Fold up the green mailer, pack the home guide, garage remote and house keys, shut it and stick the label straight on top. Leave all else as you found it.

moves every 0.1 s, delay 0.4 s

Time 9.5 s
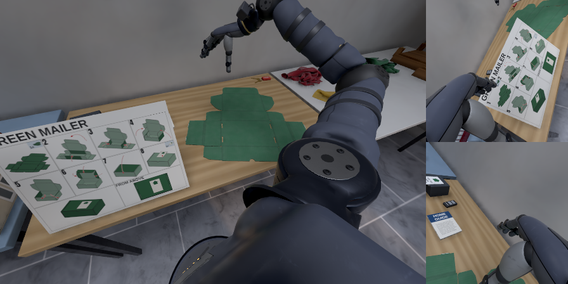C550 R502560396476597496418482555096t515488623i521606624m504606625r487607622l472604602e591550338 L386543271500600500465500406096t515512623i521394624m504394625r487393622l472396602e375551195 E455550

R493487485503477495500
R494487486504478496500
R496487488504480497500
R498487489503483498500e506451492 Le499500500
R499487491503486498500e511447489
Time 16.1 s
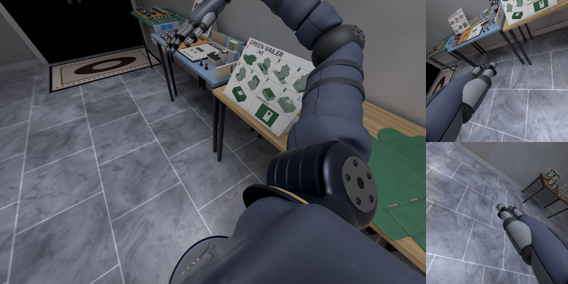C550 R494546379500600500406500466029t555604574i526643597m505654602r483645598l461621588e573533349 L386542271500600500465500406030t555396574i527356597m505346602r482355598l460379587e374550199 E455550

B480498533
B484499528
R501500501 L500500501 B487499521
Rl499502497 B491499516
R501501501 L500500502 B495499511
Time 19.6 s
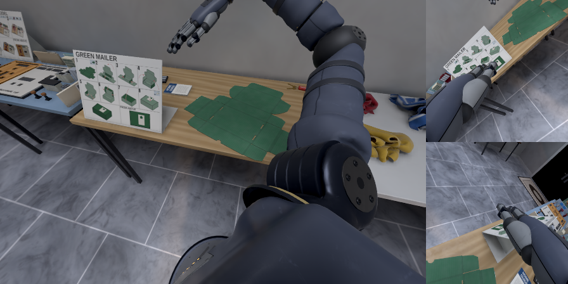C550 R495546379500600500406500466029t555604574i526643597m505654602r483645598l460621587e568534350 L386542272500600500465500406030t555396574i527356597m505346602r482355598l460379587e376550191 E455550

B499498417
B499498419
B499498421
B499498424
B499498428
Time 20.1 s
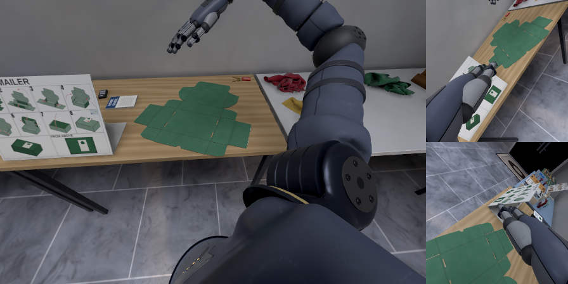C550 R495546379500600500406500466029t555604574i526643597m505654602r483645598l460621587e568534350 L386542272500600500465500406030t555396574i527356597m505346602r482355598l460378587e376550191 E455550

B498498431
B498497435
B498497437
B498497441
B498497446
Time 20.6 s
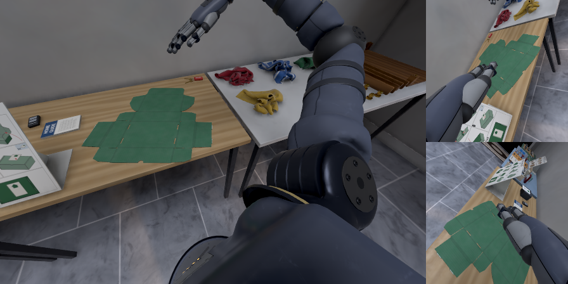C550 R495546379500600500406500466029t555604574i526643597m505654602r483645598l460621587e569534350 L386542272500600500465500406030t555396574i527356597m505346602r482355598l460378587e376550192 E455550

B498497451
B498497456
R499500499 B498497461
L499500499 B498497465
R499500500 B498497471
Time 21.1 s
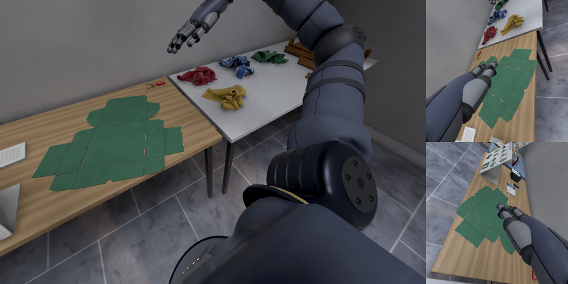C550 R495546379500600500406500466029t555604574i526643597m505654602r483645598l460622587e570534349 L386542272500600500465500406030t555396574i527356597m505346602r482355598l460378587e376550193 E455550

L500500499 B499497476
L500500499 B499497482
R498500500 L499500499 B499497488
L499500499500499500500 B499497494
R499499499 Ll500499498
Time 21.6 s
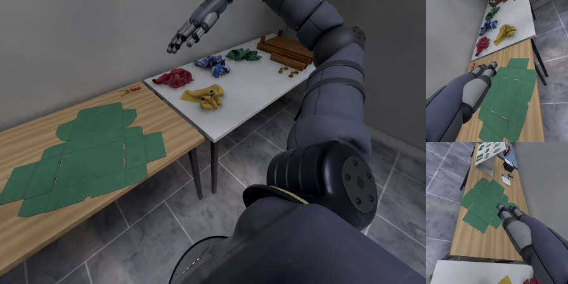C550 R495546379500600500406500466029t555604574i526643597m505654602r483645598l460622587e571534349 L386542272500600500465500406030t555396574i527356597m505346602r482355598l460378587e375550194 E455550

Ll500498497
hold
Ll499498497
hold
hold
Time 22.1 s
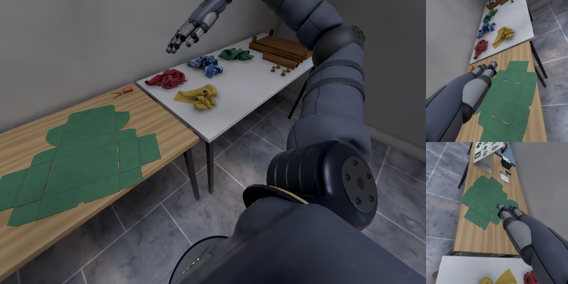C550 R495546379500600500406500466029t555604574i526643597m505654602r483645598l460622587e572533348 L386542271500600500465500406030t555396574i527356597m505346602r482355598l460378587e375550195 E455550

B500500500 E508500
E530499
E563498
E597497
E622496
E634496
E631496
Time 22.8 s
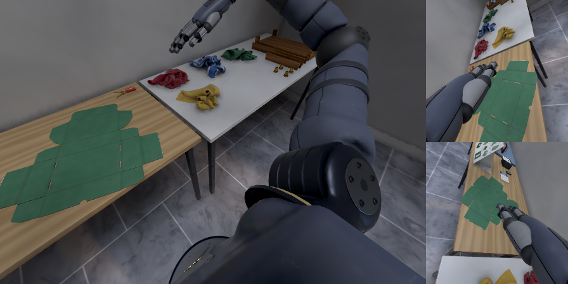C550 R500546379500600500405500469029t555604574i526643597m505654602r483645598l460622587e576533346 L388542275500600500462500407030t555396574i527356597m505346602r482355598l460379587e374550200 E457550

E613497
E581498
hold
hold
hold
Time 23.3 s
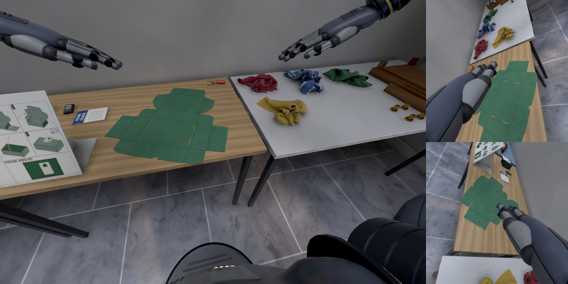C549 R583547354500600500404500529029t555604574i526643597m505654602r483645598l460622586e627534284 L432542332500600500417500445030t555396574i527356597m505346602r482355598l460379587e378550277 E492549

hold
hold
hold
hold
R489519504500501500500 L500520510500499500500
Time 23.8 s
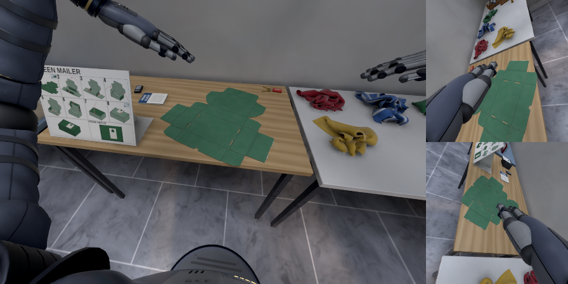C549 R614547326500600500416500554029t555604574i526643597m505654602r483645598l460622586e637534247 L462542347500600500405500470030t555396574i527356597m505346602r482355598l460379587e395550309 E508549

R477539509500503500500 L500541520500498500500
R472548512500504500500 L500552524500498500500
R472547512500504500500 L500550524500498500500
R472547510500503500500l500501498 L500549524500498500500
R473547509501503500500e500506503 L501549524500498500500
R473547510501503500500 L501550523500498500500
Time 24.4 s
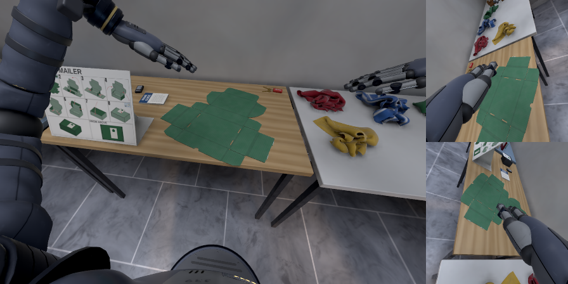C549 R608557329500600500418500557029t555604574i526643597m505654602r483645598l460623586e637537246 L463553352500600500405500469030t555396574i527356597m505346602r482355598l460378587e395555309 E508549

R473546511501503501500 L500550524501498500500e501518496
R472547511500503501500 L500549524501498500500e503517497
R473547511500504500500 L501549523500498500500e506517499
R473547511501504500500 L501549523500498500500
R472546511501503500500 L500549524501497500500
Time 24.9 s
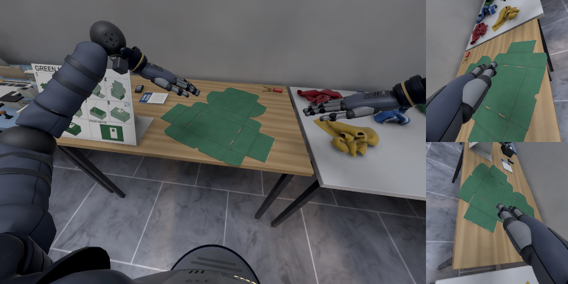C549 R593582334500600500421501561029t555604574i526643597m505654602r483645598l461622587e638541247 L463580365500600499406499465030t555396574i527356597m505346602r482355598l460378587e394567307 E508549

R472546510501503500500 L500549523
R473546510501503500500 L500549523501498500500
R473547510501504500500e489509527 L500549524500498500500
R475545510500503500500e486509529 L501547522500498500500l500498497e513508504
R484535507500502500500 L501536513e513511503
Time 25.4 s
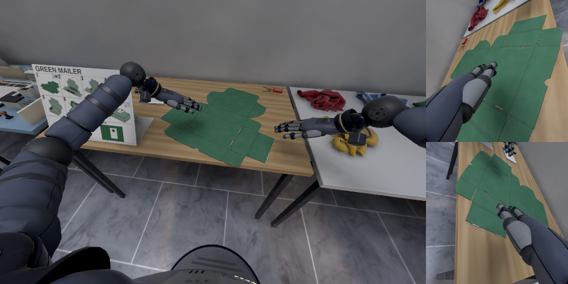C549 R578607340500600500425501566029t555604574i526643597m505654602r483645598l461622587e635545256 L463606378500600500408500461030t555396574i527356597m505346602r482355598l460378587e398576307 E508549

R494524503 L500523505501499500500
R500517500 L500517500
R501516498 L500516499
R501511499 L500511500
Rr500500499 L500508499
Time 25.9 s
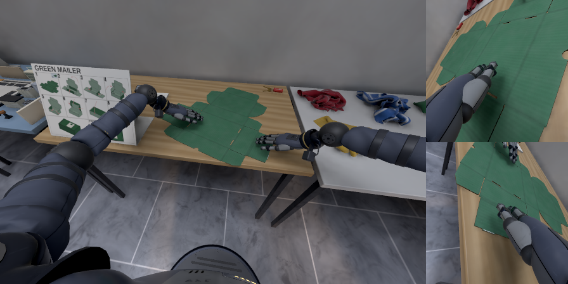C549 R567629344500600499429501570029t555604574i526643597m505654602r483645598l461622587e630550269 L463629387500600499409500459030t555396574i527356597m505346602r482355598l460378587e407583309 E508549

R504506498498498499500m500496505r500500499 L502507494m500503504
R507505495i501499501m500495506r500499501 L505506488498498502500m500504504
R510505493497497498500 L506505482498497502500m501505505
R513504491497496498500 L507504478498498503500m503506506
R515504490497496498500i500498502m500493508 L507504475498498503500m504505506
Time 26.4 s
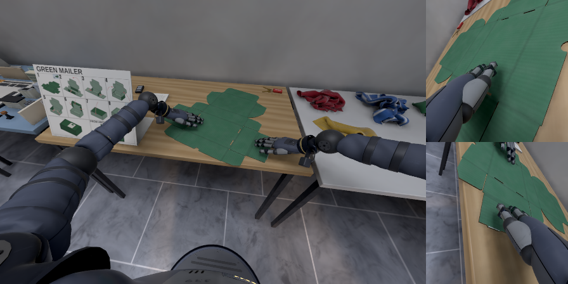C549 R567633345499600502429497570031t555604574i526644596m504657598r482646596l461622587e629553271 L463633388502600502409503458032t555396574i527356596m504343598r482355597l460378587e408587308 E508549

R515504490497496498500i500498503m500493509r500498502 L508504474498497502500i501501501m504506507r501501502
R516504489497495498500m500492509 L508504472498496502500m505507508
R516504488497495498500m500491510r500498503 L509504470498496502500i501502501
R517505488497495498500i500498503m500491510 L509505469498497502500i501502501m505508509r501502502
R517505487497495498500i500498502m500490511 L510505468497497502500m504508509r501503503
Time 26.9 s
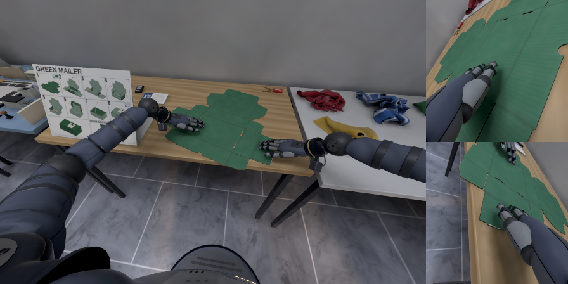C549 R572634341498600502425497566032t555604574i527644596m504657597r482646596l461622587e632554266 L467634378502600502412503452032t555396574i526356596m502343597r482354596l460378587e401589303 E508549

R517505487497495498500r500499501 L510504468497496503500i500502502m505509510e490498491
R517505488497494498500i500495505m500490511 L510505467497496503500r501501500
R517506488497494498500i500499501m501489512 L510505467497496502500i499501501m505507508r500501500
R517506488497495497500i501500499m501489512 L510506468497496502500i499501501m504507508
R517506488497495497500m501489512l500501498 L510505469497496503500r500502502
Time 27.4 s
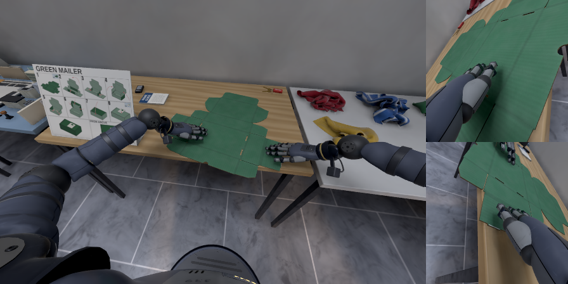C549 R580633336498600503419497559031t555604574i527643597m504656598r482645597l461622587e635556259 L472633364503600502417503445030t555396574i527357597m503345599r482355598l460378587e394590295 E508549

R517506488497495497500i501500498m501488512l499502497 L510505469497496503500i500500501m504508509
R515506489497495497500i500500498r500500499 L509505471497496503500m504509510
R514506489497495497500i500500498l499502497 L509505472497497502500i500501502
R513506490497495497500i500500497m500487513 L508505474497497502500i500500501m504510511
R513506491497496497500 L507505476497497503500m504510512r500502503
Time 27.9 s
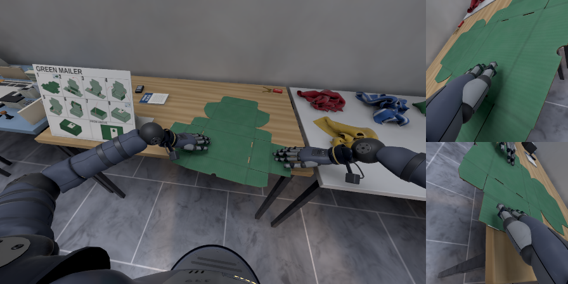C549 R587633331498600503414497551030t555604574i527642599m504655600r482645598l461622587e637557252 L477633348502600502422503437030t555396574i526358597m504344599r483356598l460378587e390591290 E508549

R511506492497497497500i500500497m501487513 L506505479497498503500i501499500m503511512
R509506493497497497500 L506505482497498503500i500501501m503510511r500501502
R507506495i500501500m501486514 Li501500500m503510511r500499500l500499499
Ri500501501m501485514 L501506494i500499499m503509510l500498498
Rm502485515 Li500499498r500499499
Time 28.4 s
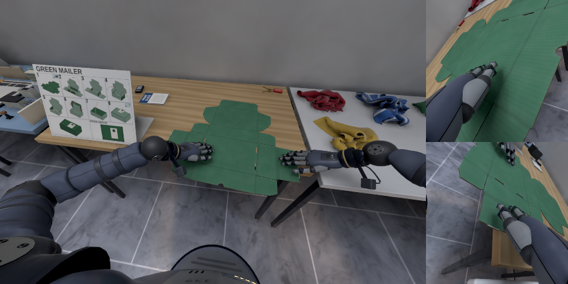C549 R593633327497600503411497545029t555604574i527642597m504655600r482644597l460621587e638557248 L482633336502600503427503432031t555396574i526357597m505344599r482356598l460378586e389594286 E508549

Ri500499502m502484515 Lm503510511r500499498l499498497
R503503498i500500501m502484516 L500503498i500500499m503511511r500499499
R503490498 L500490498i500499498m503511511r500500499
R503478501498500497500m501484516 L501477496497502502500i501498497r500501501
R507480515500505501500m500487511e500492504 L507474484498504501500i500500499m500509508l500499498
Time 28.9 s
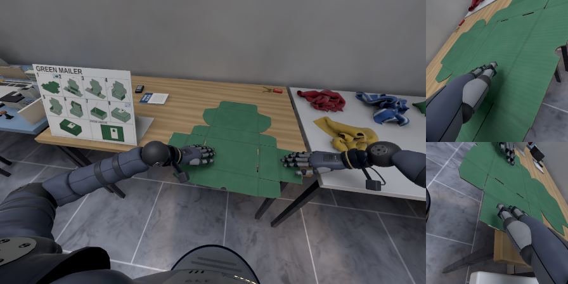C549 R594633326497600502410497543030t555604574i527644596m504655600r482645597l460621587e639557247 L483633333502600503428504430031t555396574i527357598m505344600r482355598l460376585e390595285 E508549

R510488530503510506500m499497502 L512479473500507499500m498497497
R512495538505512508500m499508493 L503490476501511498500m497492493
R511499540506512508500m499511490 L489498485502516496500i500496495m497492492l500499499
R508504542507511508500m500510491 L480504490502518495500m498495495
R505509544507510509500m500508492 L480507490503518495500m499497496
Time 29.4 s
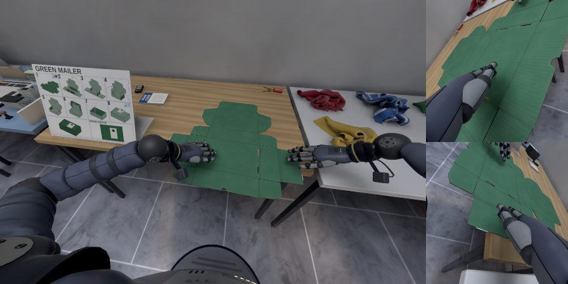C549 R596626330496600503412495548022t555604574i527644597m505638616r482645597l460621587e639555246 L485625328502600501425502434024t555396574i526360601m507356611r482355598l460377586e390593288 E508549

R502514544507508509500 L492510485503515494500m500497496l499498497
R500517544508507508500e484531528 L507514479503511494500
R499519544508506507500e480537526 L525516474502504496500l500499498
R499518539507506507500e477541524 L535517474501498497500m500498498
R499512524505504505500 L526517483
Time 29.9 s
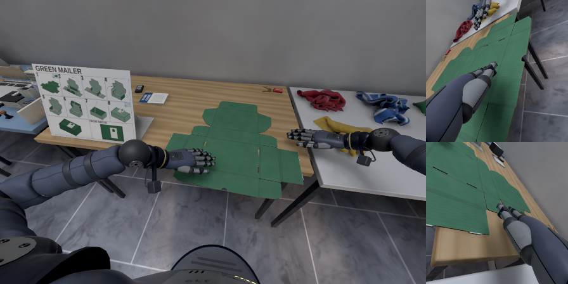C549 R600628352481597515426476562029t555604574i527644597m505652604r482645597l460622587e635560257 L479625320510599505410511458028t555396574i526359600m504347603r482355598l460377585e380585280 E508549

R500505508 L510518494500498499500l500499499
L501519499m500498497
L499518499
L499512500i501498497m500501500l499498498
Li501498496m500501501
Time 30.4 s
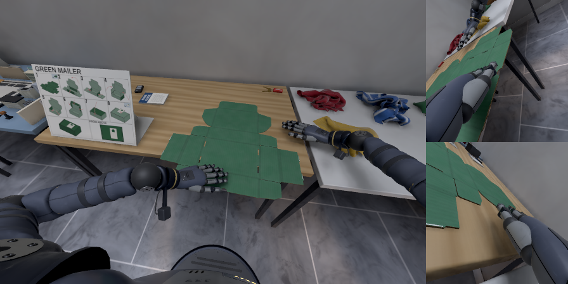C549 R598636370472592527435461565030t555604574i527644597m505654602r482645597l460622587e625577268 L491634309516598507409517462029t555396574i526359600m504346602r482355598l460377586e383594276 E508549

Li500500499m500502502
Lm500502502
L500501500i500500499m500502503
L500502500i501496495m500502503
L500504500r500502502
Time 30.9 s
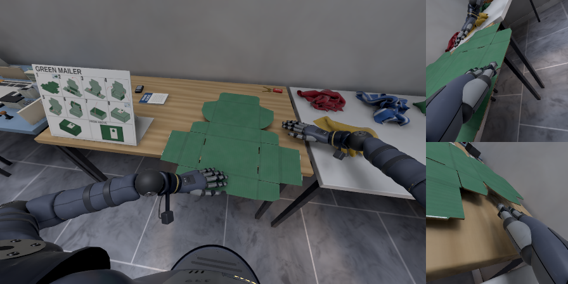C549 R598636371472592528435461565030t555604574i527644597m505654602r482645597l460622587e625578269 L491640309517598507409518462029t555396574i526359600m504345600r482354596l460376584e384597274 E508549

L500506500
hold
hold
Lr500502502
Rl500501498 Lm501500500
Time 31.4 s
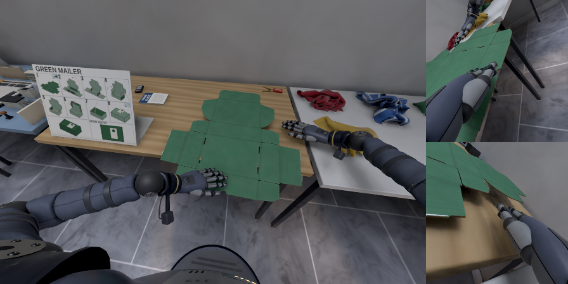C549 R599635371472592528435461565030t555604574i527644597m505654602r482645597l460622587e625578269 L491640309517598507409518462028t555396574i527360601m504346601r482354597l460376584e384597274 E508549

R498501502
R486505510501500501500l500502497e492510507 Lr500502503
R472509518502501502500l500502497 Lr500503503
R463510522 Lr500502503
R462506523501500501500
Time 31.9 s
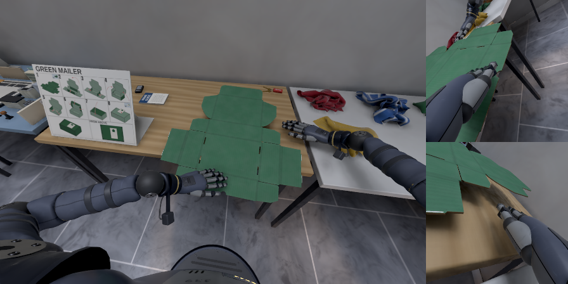C549 R599635371472592528435461565030t555604574i527644597m505654602r482645597l460622587e625578269 L491641309517598507409518462028t555396574i527359601m504347602r482355597l460376584e384597274 E508549

R461503522 Lm499500500r500502503
R464502520 L500498500
R478502513 L503484501500498500500r500501501
R492501505 L507470503500496499500r500501501e505498511
Rm500501499 L517472512502492497500
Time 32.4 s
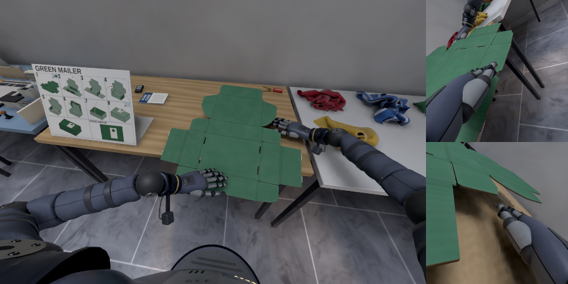C549 R583639380470591530437458565030t555604574i527644597m505654602r482645597l461621587e618583276 L491641309517598507409518462028t555396574i527359601m505346602r482355597l460376584e384597274 E508549

L525484522503489494500r500499499
Rm500501498 L527497529504489493500
L525505533505491493500r500499499
Rm500500499 L523510534505492493500
Rm500499501 L520513532504492494500
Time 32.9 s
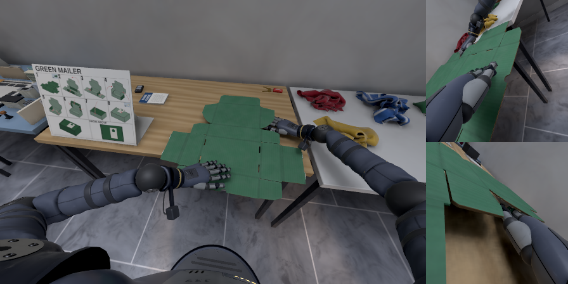C549 R574639385470591530437458565030t555604574i527644597m505654601r482645597l461621587e612584282 L496631313519598510414522454028t555396574i527359601m504346602r483356599l460376584e387598277 E508549

L512518520503495496500
Rm500499502 L504523507
L500526500
L500525499m501500500r500501501
Ri500497502 L499520498i500499498m501501501r500502501
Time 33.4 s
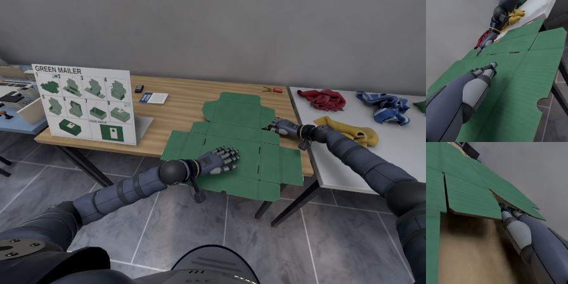C549 R575639385470591530437458565030t555604574i527644597m505654601r482645597l461621587e612584282 L508635330528594521425535443028t555396574i527359600m504346602r483355598l460376584e401611279 E508549

Ll501500500
Ri500499500m500500499 Li500504504r501504504l500501501
Ri500503496 Lt501500500i501504504m502505506r501504505
R499499501l499502497 Lt500499500i501505504r501505506l500501501
R491499503 Li501505504m502506507r501505506
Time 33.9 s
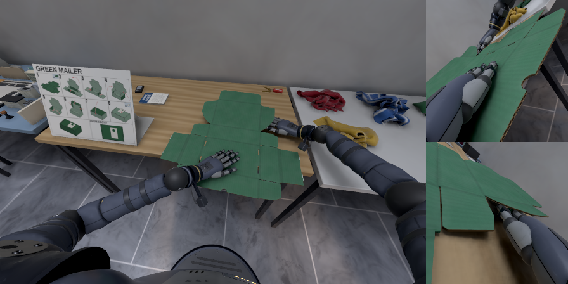C549 R575639385471591530436458565028t555604574i527641600m505653602r482645597l461621587e612584282 L509643331532592524427540444033t555396574i526354594m503343597r482352594l460376584e403615275 E508549

R482498505500499500500 Li501504503m502507507r501503504l500501501
R476498502500497500500e496496506 Lt500500501i501503501m502507508l500500499
R478495497500495499500t499500500 Li501502501r501503504l500500499
R484481494499492498500i500501499 Lt501501501i501503502m502506507r501505506l500500499
R490468494498490497500 Li501504504m502507508l500501500
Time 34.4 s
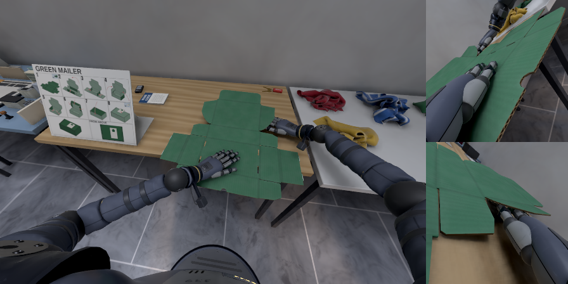C549 R572639386470591530437458565029t555604574i526642597m505653602r482645597l460621587e612584282 L509643332532591525427540445031t556396574i526355594m504344599r482353595l460377585e402615274 E508549

R491461490498490497500i500502499 Li501504505m502508509r501506507l500500498
R490463484497490497500t503500499i500500501 Lt499500500i501503505r501507508l500500498
R492467477497491496500t504500499e517474492 Li500503505m502509510l500499497
R494472472498492497500e519476488 Li500504505m502509510r500508509l499499497
R495479467498493498500t502500499 Li499504505m502510511r500508509l499498495
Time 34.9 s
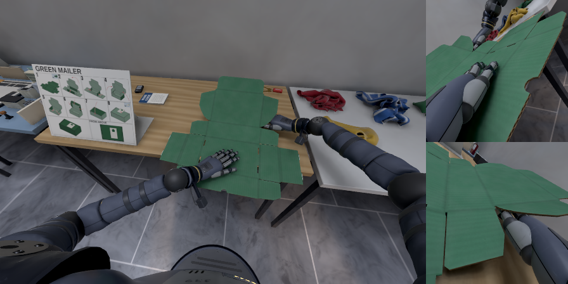C549 R564630383469592525428460557029t552604575i526644596m505653602r482645597l460621587e612579285 L509642332532591526428541445032t557396575i527356594m504344598r482352594l460376584e402615274 E508549

R495487464499494499500t503500498 Lt499499500i499504505l499497494
R494495463499496500500 Li499504506m502510511l500498498
R493501462497497502500t505499499
R493507465492496504500e510499484 Lt501500500i499505506m502510511r500508508
R493510469487495506500e504501493 Lm501511511l500501501
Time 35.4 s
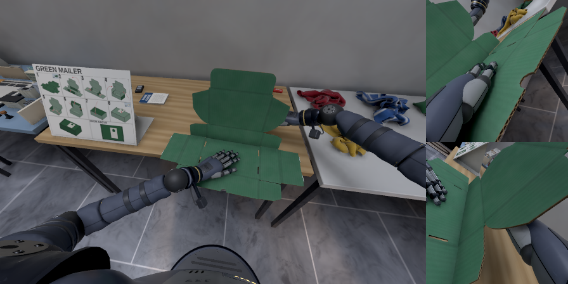C549 R561616369471594517419466547029t554605575i526644597m505653602r482645597l460621587e621568280 L509643331532591525427541445030t555396574i528356595m505345600r483354596l460376584e403615274 E508549

R493513473484494506500t505498500e500504498 Li499505506m501510510
R493516474483494504500t504498501e498504502 Lt498500500i498505506l500502502
R493517478482494503500 Lt501500500m502510510
R494519481482495503500t503498501 Lt500500501i499504505
R495522484485497501500t503498501 Lt501500500
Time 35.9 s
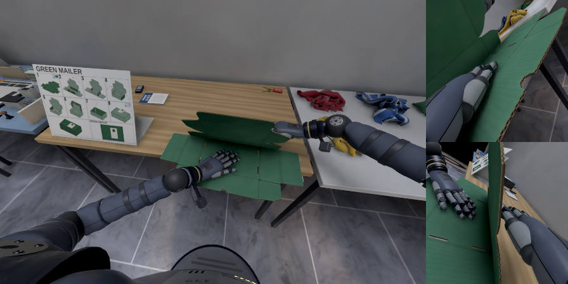C549 R557618350464593503417467546028t555605573i526644597m505653602r482645597l460621587e628567270 L509642331533591526427542445030t556396574i527356596m504346601r482355597l460375583e402615274 E508549

R495523487490498499500 Li499505505
R497516492495498499500t499499502i500500499 Lt498499500
R498510496i500497503m500499502 Li499507507m502511510
Ri500496505m500499502 Lt499500500i499504505
Rt499499503i501495507 L498512499i499504505r501506507
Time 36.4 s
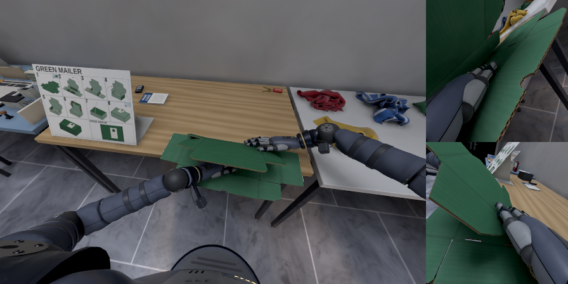C549 R554627338461588473415477548031t560603573i526645595m505653602r482645597l460622587e625570273 L509642331533591526427542445030t556396574i527356597m504346601r482355598l460377585e402615274 E508549

Rt496500503i501494507m500497504 Lt501501500m502511511
Rt498499503i501495507 Li499504504m502512512
Rt495501503i501493508m501497504 Lt501500500
Rm501496505 Lm502511511r501505506
Rt494501503i501494507m501495505 Li499505505
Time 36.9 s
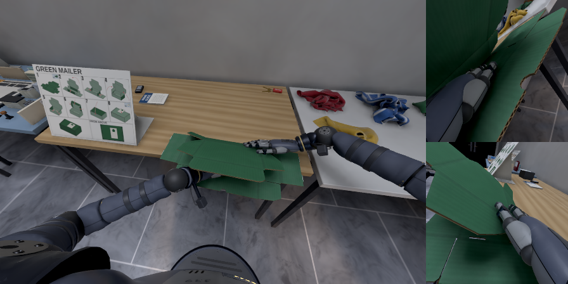C549 R553628337459586471416476548034t560603573i526647592m504656599r482645597l460622587e625572273 L509642332533591526427542445029t554396574i527356597m504347601r482355598l460377585e402615274 E508549

Rt494501502i501492509
Lm502512512r501506507
Ri501491510 Lt501500500r501506506
Rm502496505 Li499505505r501506506
Rt497500502i502490511 Lr500505505
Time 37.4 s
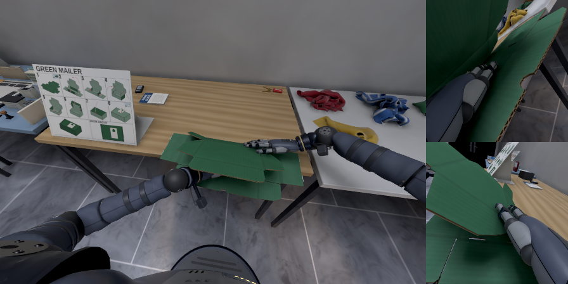C549 R553628337459586471416476548032t557603575i526646593m504655601r482645597l460622587e625572273 L509642332533591526427542445030t556396574i527356596m504346601r482355598l460377585e402615274 E508549

Ri502489511 Lt498500500m502511511
Ri501489511m501495505l500502497 Lt499500500i499505505
Ri501489511 Lr500505504
Rt498500501i501489511 Lr500504503
Li499504505m502510510r500503502
Ri501489511m501496505 Lr500502501
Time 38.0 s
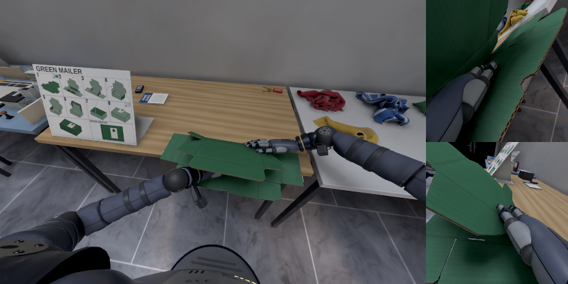C549 R553628337458586471416476549031t555604575i527645594m504654601r482645597l460622587e625572273 L509642332533591526428542445029t556396574i527357597m504347603r483356599l460377585e403615274 E508549

Rt499500500i501489512 Lr500501500
Lr500500499
Ri501488512 Lr500500498
Rt499501500i501488512 Li499505505r500499497
Rt498501500 Lm502510510r500498496
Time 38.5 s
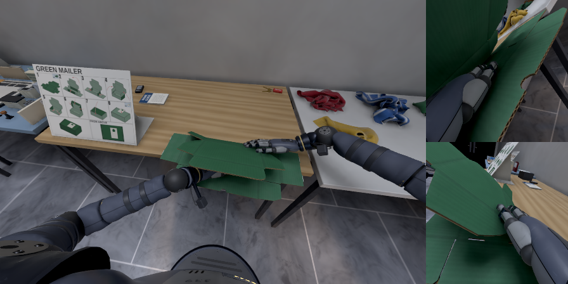C549 R553628337458586471416476549030t554604575i527645595m504653602r482645597l461622587e625572273 L509642332533591526428542445029t556396574i527357597m504347602r482356599l460377585e403615274 E508549

Rt499501500i501488512 Lr500498495
Ri501487513 Lr499497494
Rt500500501m501496504 Lr499497494
Lt499500500r500501500
Rm501497503 Li498506507m502512512r500502503
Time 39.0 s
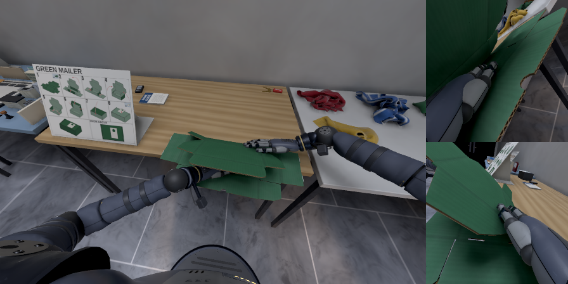C549 R553628337458586471416475549029t554604574i527644596m505653603r482645597l461622587e625572273 L509642332533591526428542445030t556396574i527356596m504346602r482355597l460377585e403615274 E508549

Rt502499500i500487513 Lt500500501r501504507
Rt500499500m500497503 Lt501500500i498507507r500502504
Lt502500500m502513512r500501501
Rt501500501 Lt501500500i499507507m502513513r500502502
Rt502499501i500486513 Lt500500501
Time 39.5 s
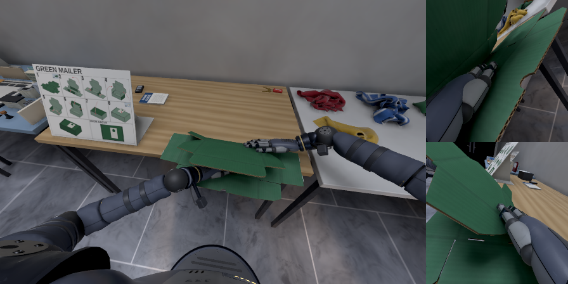C549 R553628337458586471416475549029t554604575i527644596m505653603r482645597l461622587e625572273 L509643331533591525428541445031t555396574i527356595m504345600r482353593l460377585e403615274 E508549

Lt499500500i499507508m502513513
Rt501500500m500498503 Lt501501500m502514513r500502503
Rt501500500i500486513 Lt499500500
hold
Ri500485513m500498502 Lt499499500
